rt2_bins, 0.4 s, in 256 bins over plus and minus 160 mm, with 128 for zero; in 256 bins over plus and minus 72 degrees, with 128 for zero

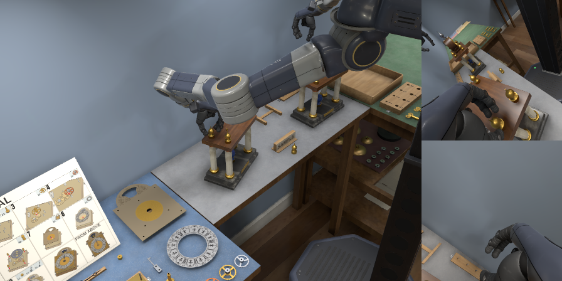R 444 -281 1133, 0 -1 -100, 98 -18 0, 28, tips 15 25 125, 24 68 125, 6 68 125, -10 40 66, -21 39 59. L 482 264 1038, -1 0 -100, 42 91 0, 27, tips 16 -26 124, 24 -68 126, 6 -68 125, -10 -40 64, -22 -40 57. Base. Camera -210 1108 1889, 49 -60 -63, -80 -59 -7

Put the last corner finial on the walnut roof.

0 128 128 128 128 128 128 181 128 128 128 128 128 128 128 128 128 128 128 128 128 128 128 126 127 141 128 128 128 184 127 128 128 128 128 128 128 128 128 128 128 130 129 128 129 128 128 128
